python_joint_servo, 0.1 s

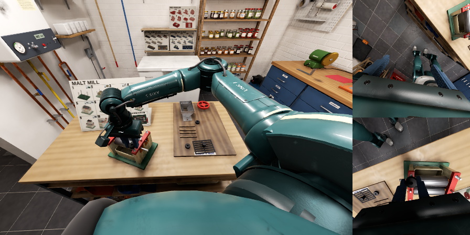R joints 92 22 -98 101 -90 82 -65, 422 -37 163, 0 0 -100, 59 80 0, 26. L joints 128 70 -94 128 121 -107 62, 298 271 368, 0 0 -100, 0 -100 0, 110. Torso joints 489. Base. Head -32 43. Camera 100 -44 562, 62 -39 -68, -53 -85 0
right.servo_j([1.602, 0.377, -1.711, 1.756, -1.565, 1.438, -1.130])
right.gripper.move(0.026)
left.servo_j([2.231, 1.223, -1.633, 2.228, 2.107, -1.866, 1.081])
left.gripper.move(0.110)
torso.move(0.489)
base.move(0.000, 0.000, 0.000)
head.move(-0.556, 0.749)

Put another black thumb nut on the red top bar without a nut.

right.servo_j([1.594, 0.376, -1.717, 1.754, -1.574, 1.431, -1.129])
right.gripper.move(0.000)
head.move(-0.553, 0.748)
